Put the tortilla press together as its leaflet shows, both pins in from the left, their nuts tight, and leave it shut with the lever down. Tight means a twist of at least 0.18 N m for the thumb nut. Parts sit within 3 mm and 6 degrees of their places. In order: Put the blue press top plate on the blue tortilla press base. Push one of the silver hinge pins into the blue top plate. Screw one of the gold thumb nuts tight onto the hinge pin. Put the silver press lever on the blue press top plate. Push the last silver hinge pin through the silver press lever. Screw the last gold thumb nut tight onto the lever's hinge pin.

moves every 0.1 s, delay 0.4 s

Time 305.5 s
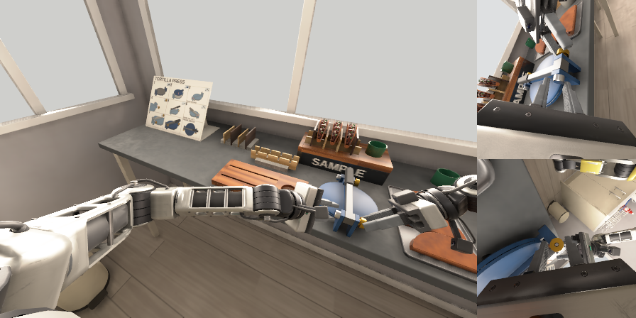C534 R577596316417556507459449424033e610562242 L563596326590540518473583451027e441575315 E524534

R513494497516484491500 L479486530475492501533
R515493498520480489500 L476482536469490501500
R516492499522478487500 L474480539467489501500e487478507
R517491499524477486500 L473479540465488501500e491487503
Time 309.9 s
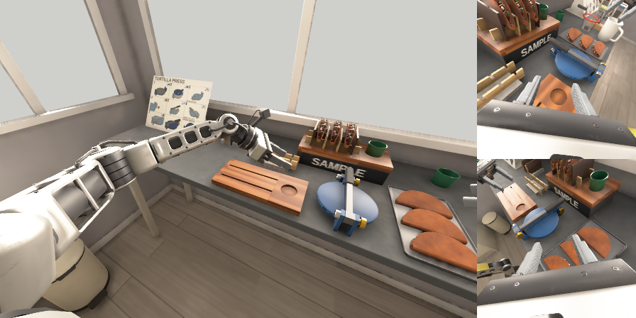C534 R623569315456561566583500555060e622554214 L538578362585553500499500400060e431556322 E524534

done
